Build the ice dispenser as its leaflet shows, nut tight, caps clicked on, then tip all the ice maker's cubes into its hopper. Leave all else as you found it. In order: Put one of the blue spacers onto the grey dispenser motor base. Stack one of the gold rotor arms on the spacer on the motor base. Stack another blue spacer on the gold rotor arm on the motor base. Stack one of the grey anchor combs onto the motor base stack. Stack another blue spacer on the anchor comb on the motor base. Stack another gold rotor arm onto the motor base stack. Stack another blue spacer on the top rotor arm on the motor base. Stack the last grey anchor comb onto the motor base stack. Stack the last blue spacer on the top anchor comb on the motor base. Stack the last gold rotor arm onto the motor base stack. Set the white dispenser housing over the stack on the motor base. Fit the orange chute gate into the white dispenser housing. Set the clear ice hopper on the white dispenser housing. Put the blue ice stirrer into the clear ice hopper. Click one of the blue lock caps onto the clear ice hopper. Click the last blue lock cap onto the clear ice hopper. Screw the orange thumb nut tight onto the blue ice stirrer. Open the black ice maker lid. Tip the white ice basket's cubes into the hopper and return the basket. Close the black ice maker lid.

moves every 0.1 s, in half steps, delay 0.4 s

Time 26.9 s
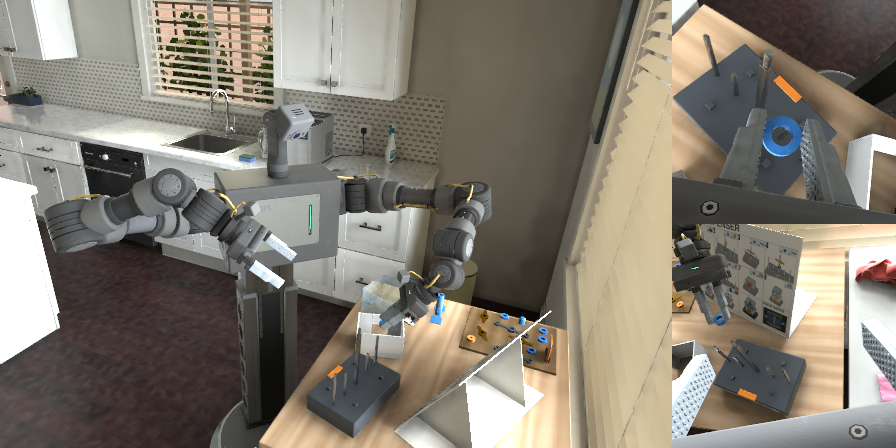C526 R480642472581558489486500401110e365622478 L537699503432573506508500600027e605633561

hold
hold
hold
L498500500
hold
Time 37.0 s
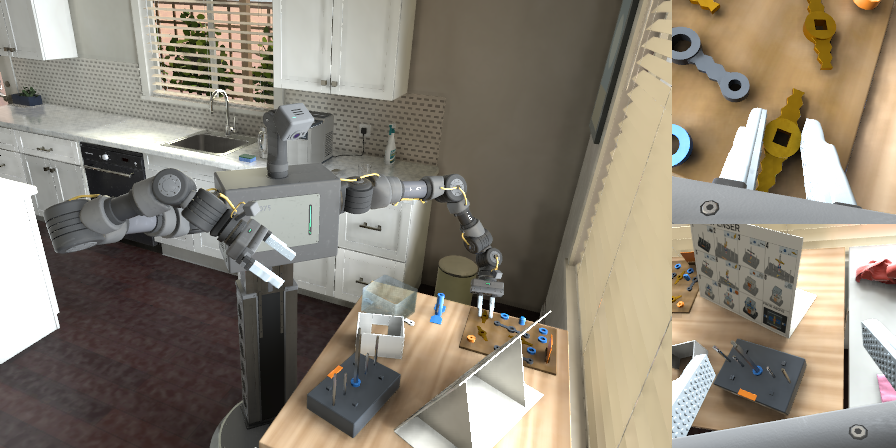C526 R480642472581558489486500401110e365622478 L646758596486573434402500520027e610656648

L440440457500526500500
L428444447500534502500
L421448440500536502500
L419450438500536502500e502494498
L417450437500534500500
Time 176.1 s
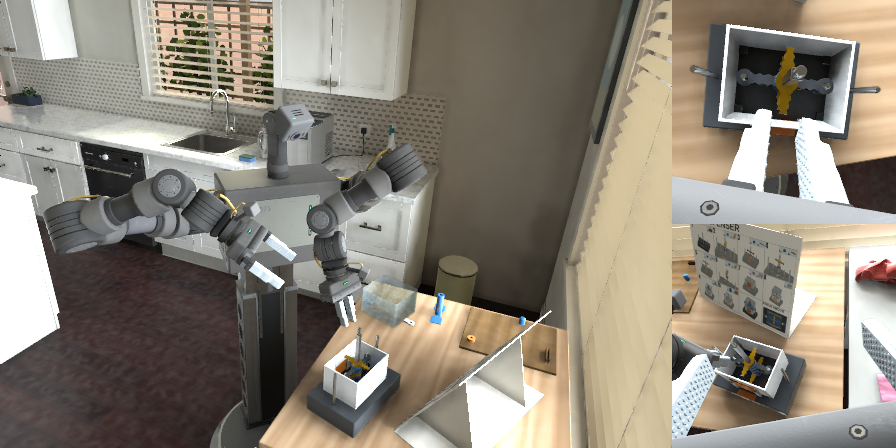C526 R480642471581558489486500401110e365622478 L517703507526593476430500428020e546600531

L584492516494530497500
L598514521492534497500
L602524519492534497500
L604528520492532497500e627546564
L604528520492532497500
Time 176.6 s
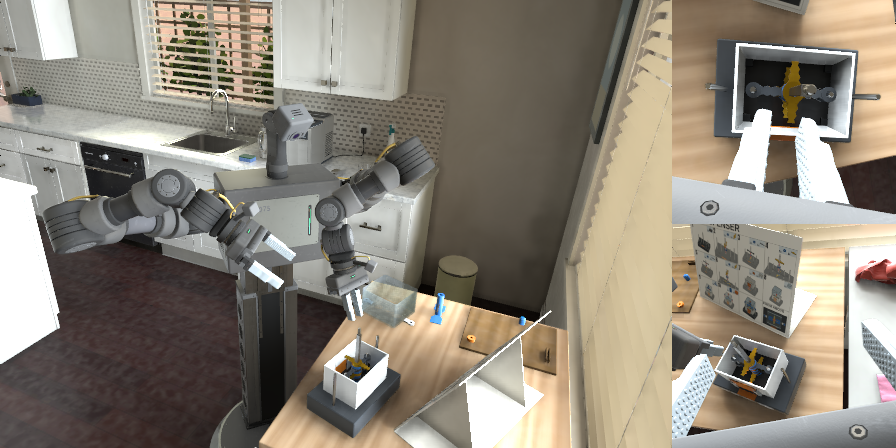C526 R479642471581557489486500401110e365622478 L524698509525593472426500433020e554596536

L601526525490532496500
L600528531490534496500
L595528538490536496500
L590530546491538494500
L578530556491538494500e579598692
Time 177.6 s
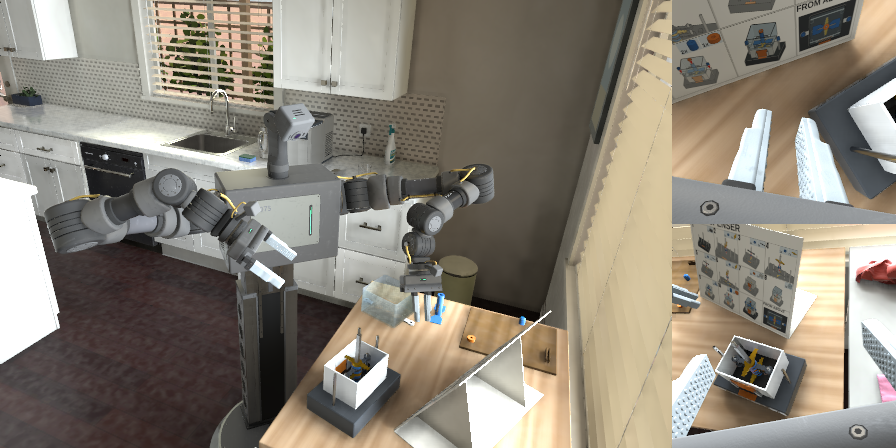C526 R480642472581558489486500401110e365622478 L573711524506586449401499488020e616631592

L498528605491538503500
L488526606491536503500e427564644
L482526608491534503500e417558630
L478526608491532503500e414546611
L478524608493532503500e415532597
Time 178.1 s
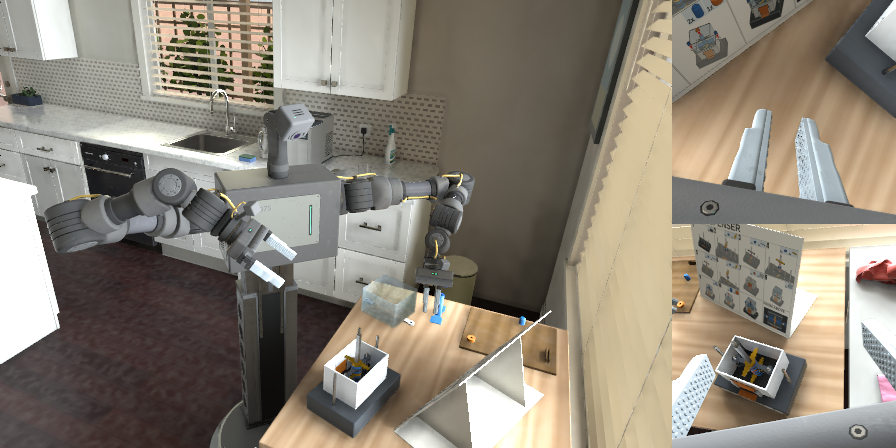C526 R480642472581558489486500401110e365622478 L581719545486582444402498521020e614652641

L477526610493534503500
L478524608493534503500
L480526608493532503500e436490556
L485518577495522503500e457492535
L492508537498512502500
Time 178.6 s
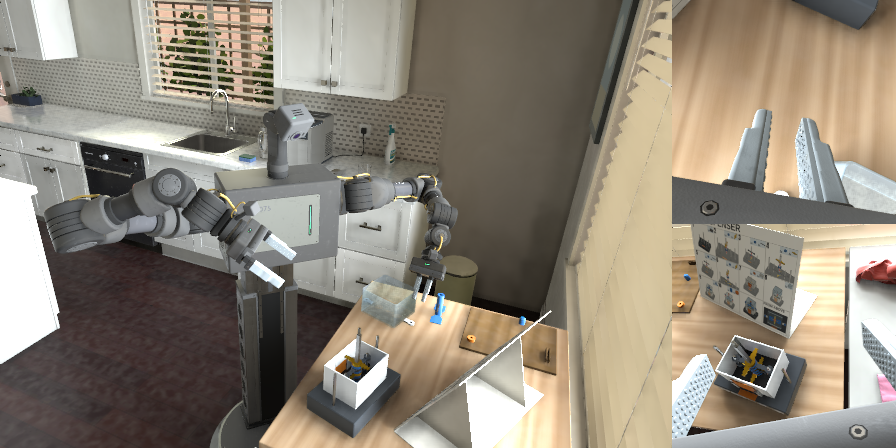C526 R480642472581557489486500401110e365622478 L577725573468577444412499548020e593665673

hold
hold
hold
hold
L499526496
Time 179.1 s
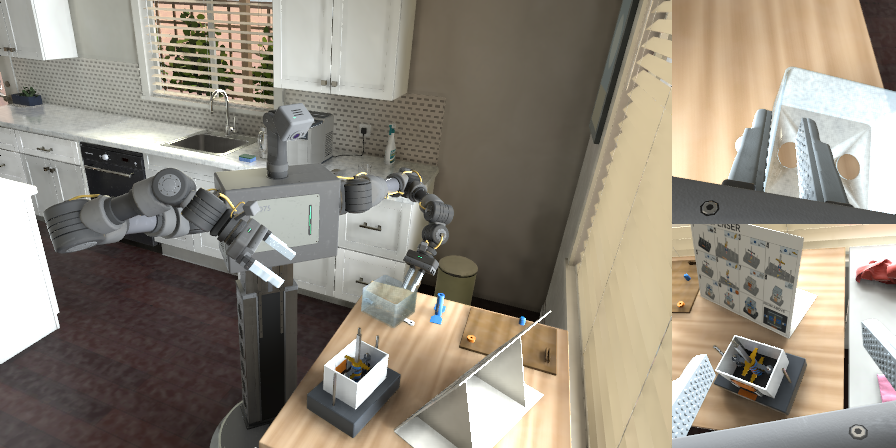C526 R480642472581557489486500401110e365622478 L572730594455573448425500566020e579665685

L497550491500498500500
L499560494
L501552496e504526490
L500534500
L498516500
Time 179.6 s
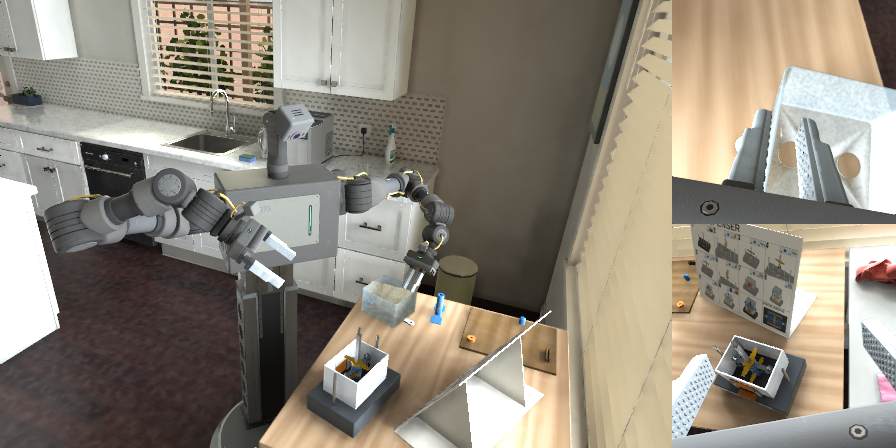C526 R479642472581557489486500401110e365622478 L572733593454573449425500567020e580666684

L498506502
hold
hold
L502500500500500498480
hold
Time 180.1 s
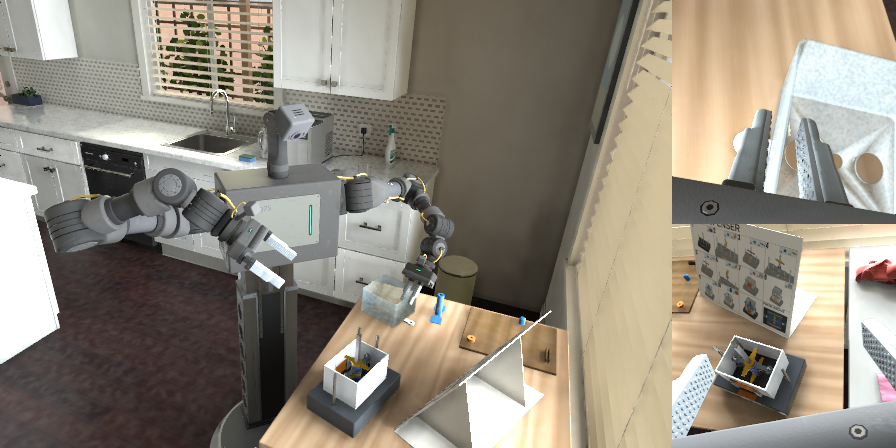C526 R480642472581558489486500401110e365622478 L572743593455573449425500566020e581670682

L500498500500500500500
hold
hold
hold
L498494498
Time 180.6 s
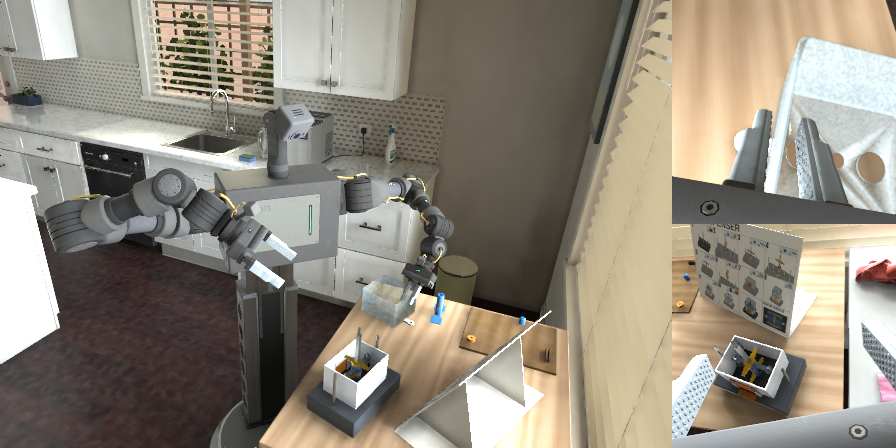C526 R480642472581558489486500401110e365622478 L572743593455573449425500566013e581670682

L489466482500506500500
L476434463500514500500
L465422443502526500500e566476448
L457424432500534502500e584478423
L454428423500536502500e594472402
L455428421500534500500e592462390
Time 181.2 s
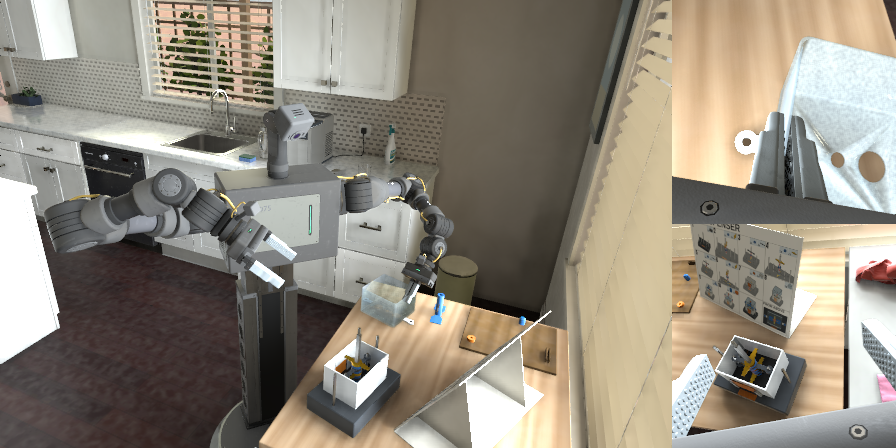C526 R480642472581558489486500401110e365622478 L571738591454573450427501568002e584667680

L454428423500534500500e586456379
L452428425500534502500
L452428423500532502500
L453428421500532502500
L455428421500534500500
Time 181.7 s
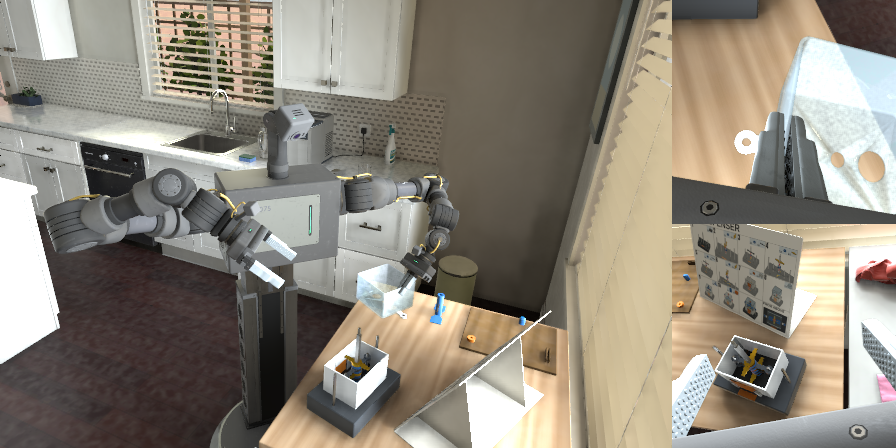C526 R480642472581558489486500401110e365622478 L560719573442574465449500586002e606659655

L454428423500534500500
L454428423500532500500
L454428423498532502500
L454428425498532502500e482432377
L456428424500534502500e471430375
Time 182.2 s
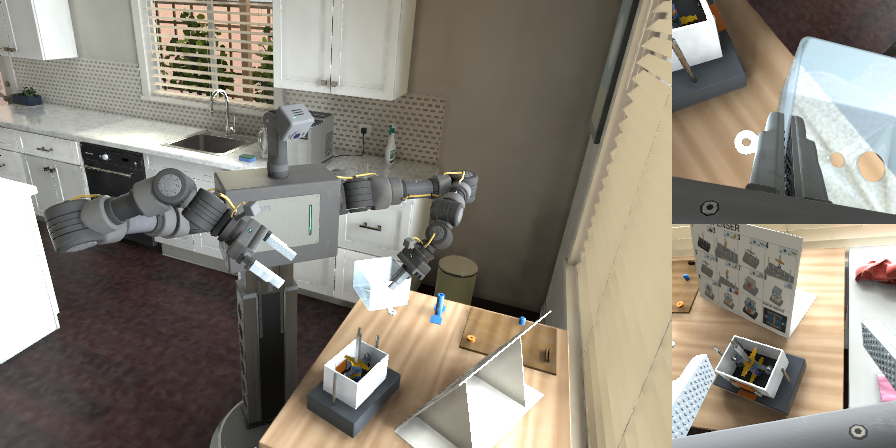C526 R480642472581558489486500401110e365622478 L549703555435574482473500596002e617645627

L456432424500534500500e460432378
L455436421500532500500e447438379
L451444417500532500500
L450456412500534500500
L449476408500536500500
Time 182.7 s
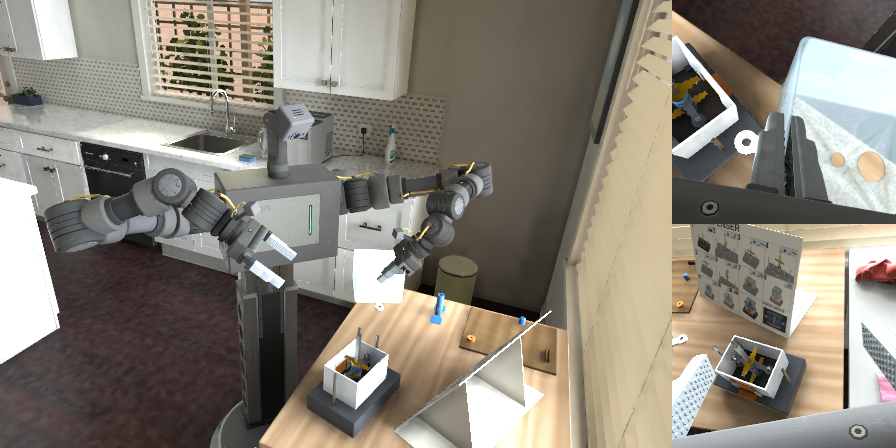C526 R480642472581558489486500401110e365622478 L538685536432573502503500600002e615627593

L447494404500534500500
L448508402500534500500
L447518404500532500500
L447522406500532500500
L452522411500530500500
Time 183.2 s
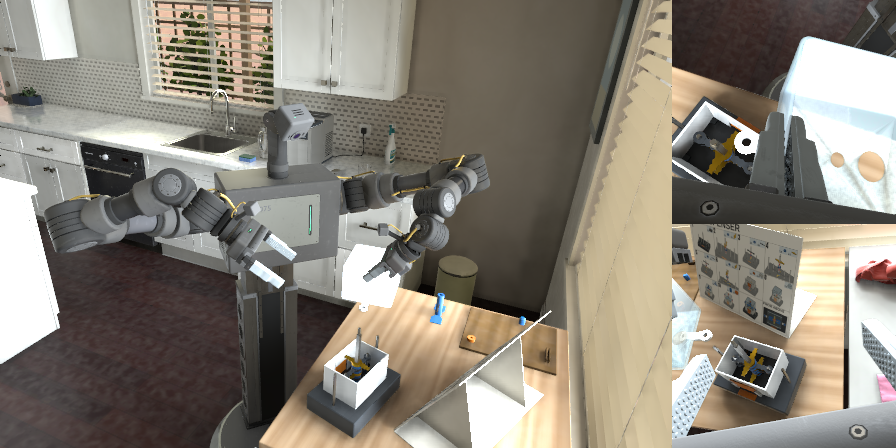C526 R480642472581558489486500401110e365622478 L526673514436573523533500594002e597613561

L469514442498520500500
L490508478
hold
hold
hold
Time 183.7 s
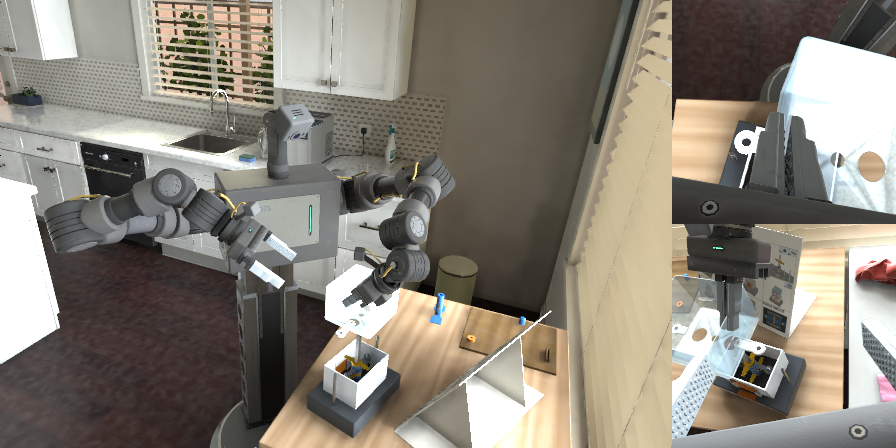C526 R480642472581558489486500401110e365622478 L513676490445573541559499581002e562608532

hold
hold
L494500497
hold
hold
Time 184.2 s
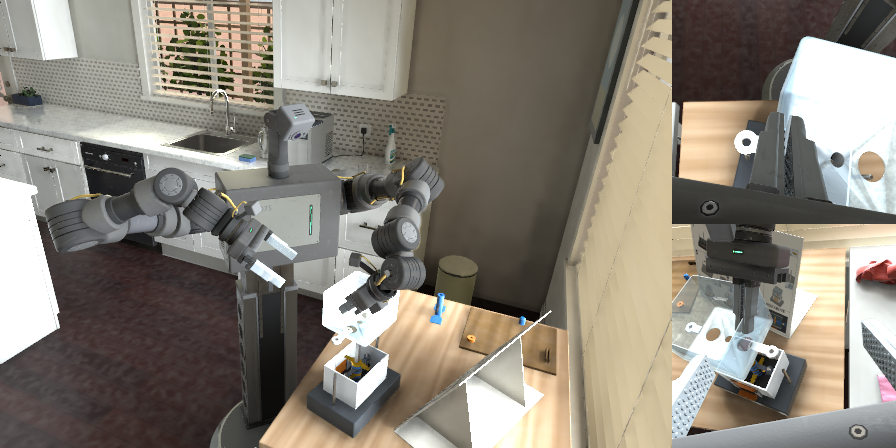C526 R480642472581558489486500401110e365622478 L512677487446573541561501579002e557609530

hold
hold
hold
L502506500
L506516501
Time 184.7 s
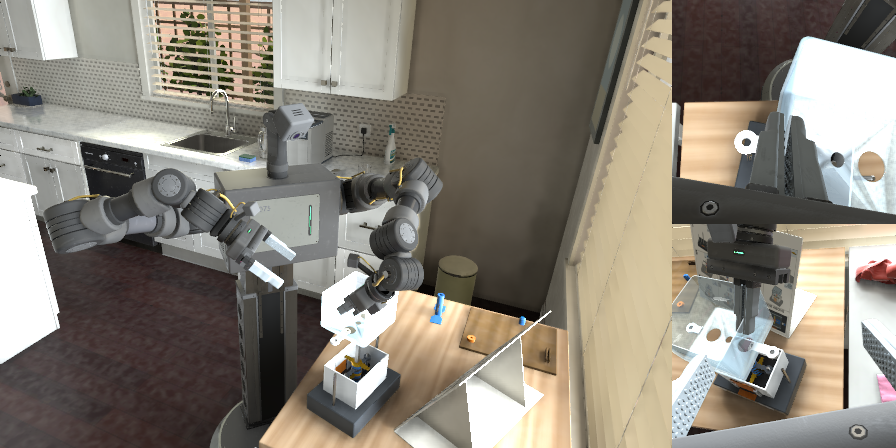C526 R480642472581558489486500401110e365622478 L511677486446573542561500579002e557609530

L508522503500500502500
L506524503
L502526500500500500500
L500526500
L498526500
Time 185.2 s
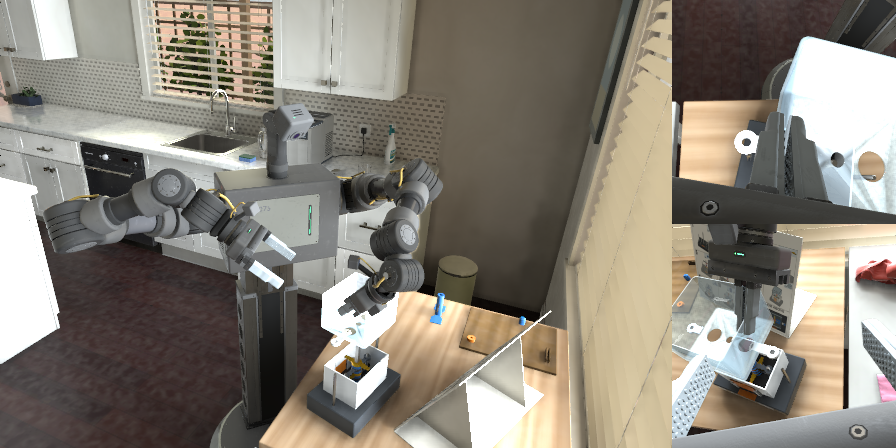C526 R480642472581557489486500401110e365622478 L511679486446573542561500579002e557610529

L500528502
L502534502
L502538500
L502544500
L500544500
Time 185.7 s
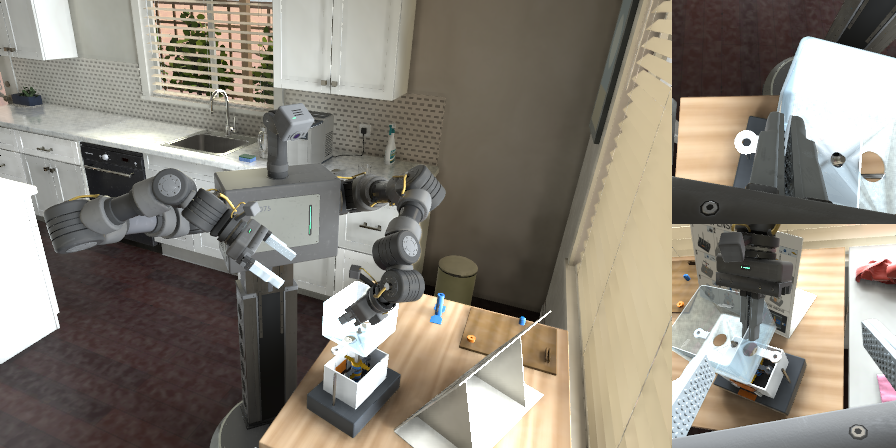C526 R480642472581557489486500401110e365622478 L512685486446573541562501579002e559614528

L500544502
L500540502
L500526502
hold
hold
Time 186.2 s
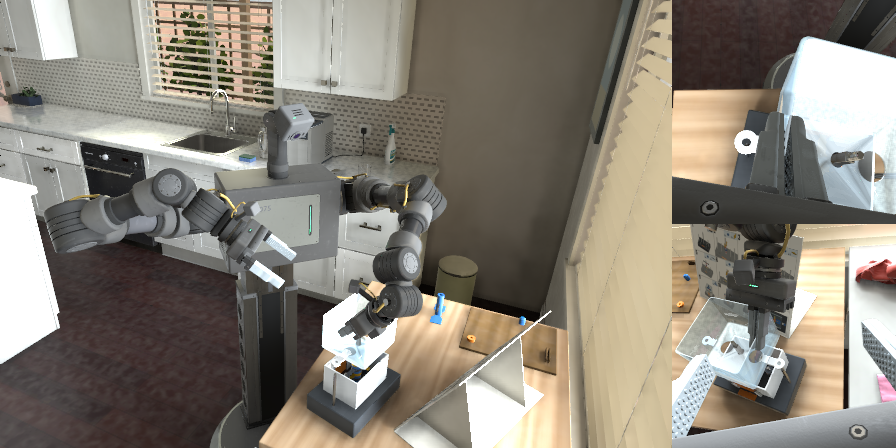C526 R480642472581558489486500401110e365622478 L512697486446573541562501579002e560621526

hold
hold
L502498500
L504498503
L504498503
hold
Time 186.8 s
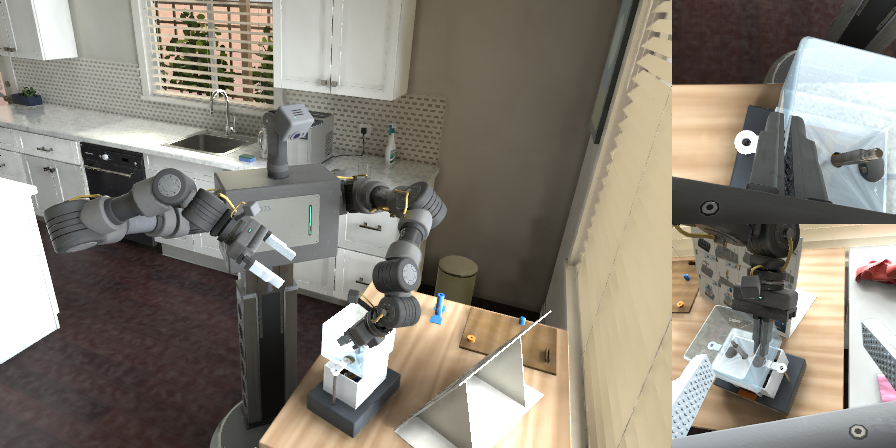C526 R480642472581557489486500401110e365622478 L512701487446573541562501579002e560623525

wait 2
L500502500
L500506500
L500510502500500500500
L500510502
L500512502
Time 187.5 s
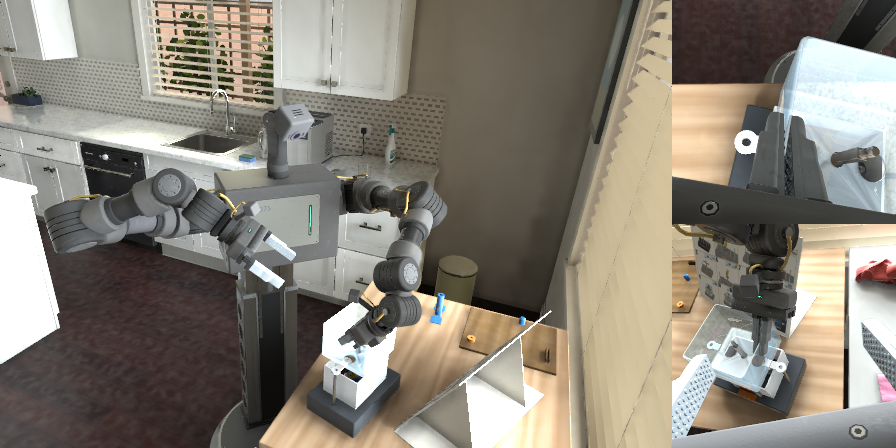C526 R480642472581558489486500401110e365622478 L512701487446573541561501579002e561623525

L500498502
hold
L504492503
hold
hold
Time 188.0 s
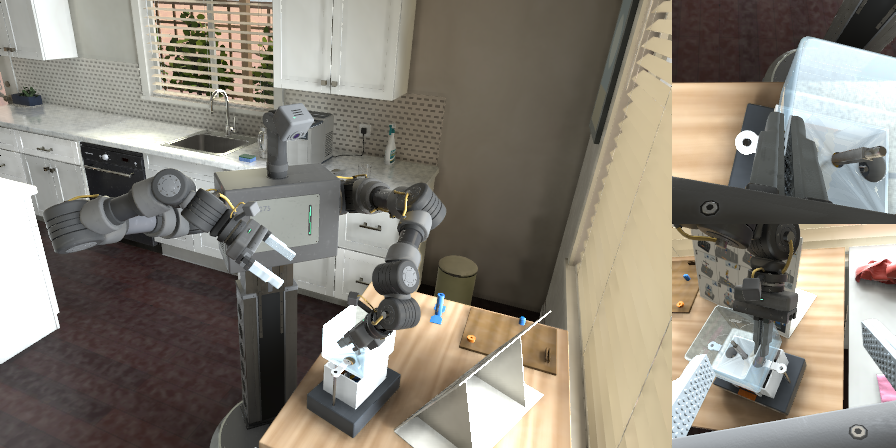C526 R479642472581557489486500401110e365622478 L512703487446573542562500579002e560624525

hold
hold
hold
L500502500498500500500
L500506500
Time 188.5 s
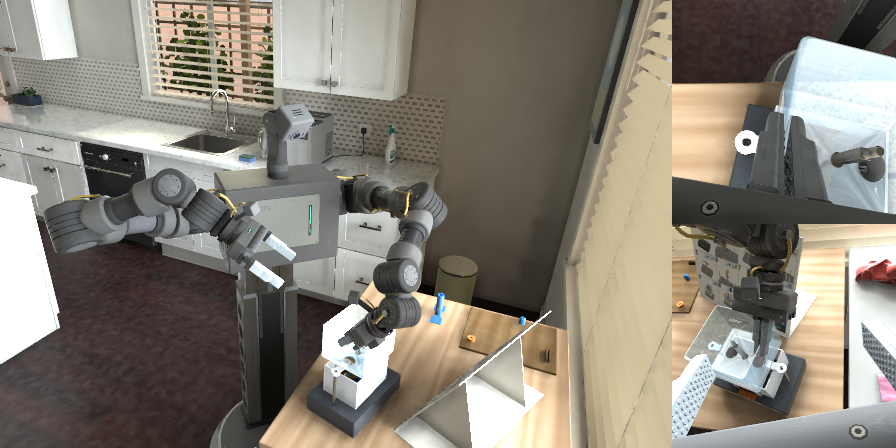C526 R480642472581557489486500401110e365622478 L512702487446573541562501579002e561624525

L500510502
L500510502
L500510500
L500510500
L500510500
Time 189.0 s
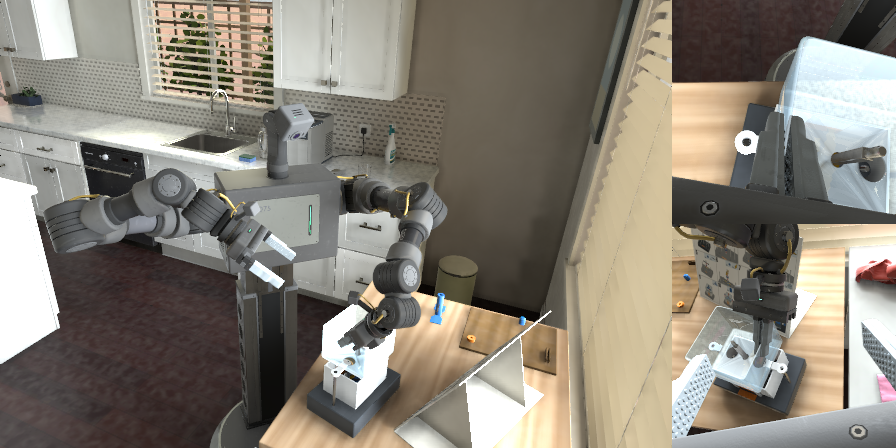C526 R480642472581557489486500401110e365622478 L512703487446574541562502579002e561624525

L500510502
L500510500
L500508500
L500510500
hold
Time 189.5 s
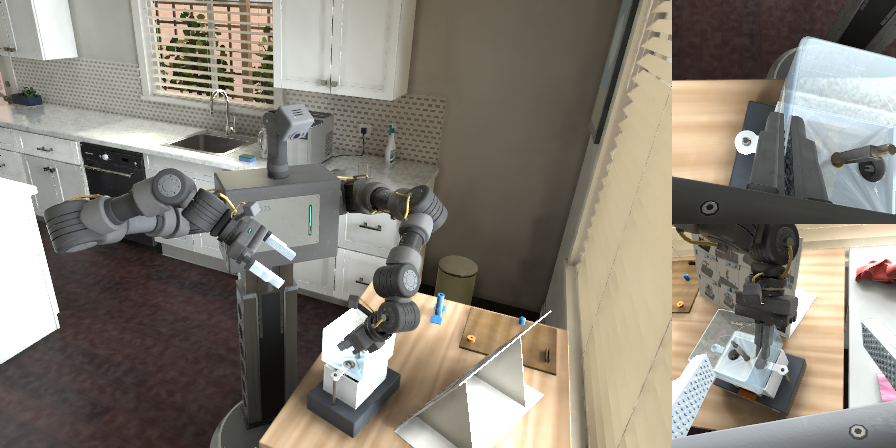C526 R480642472581558489486500401110e365622478 L512706487446574541562502579002e561626525

L502498500500500500500
L502496502
hold
hold
hold
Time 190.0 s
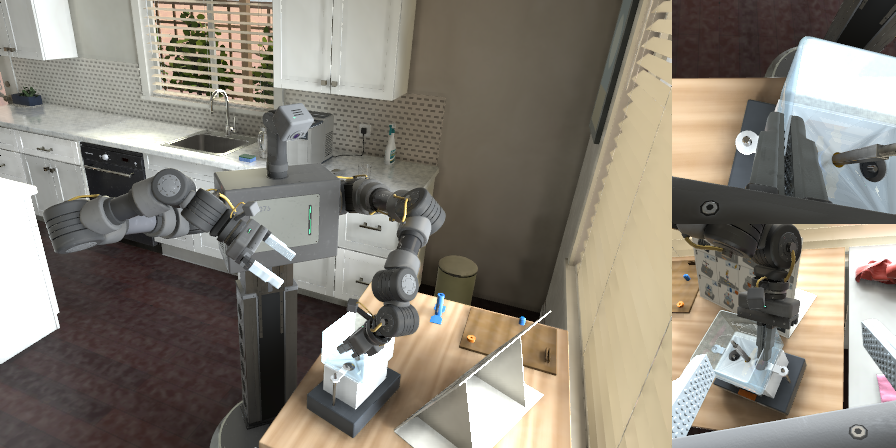C526 R479642472581557489486500401110e365622478 L512708487446573542562501579002e560627524

hold
L502500502498500500517
hold
hold
L500500500
L500498500500500502516
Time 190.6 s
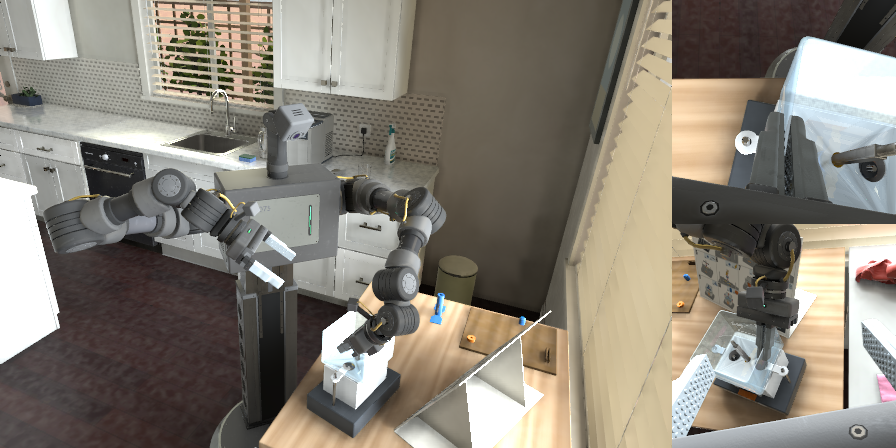C526 R480642472581557489486500401110e365622478 L512707487446573541562501579002e560627524

L502466502500496500500
L507426509498494500500
L525418533498486498500
L546442563498478498500
L561472581499472496500
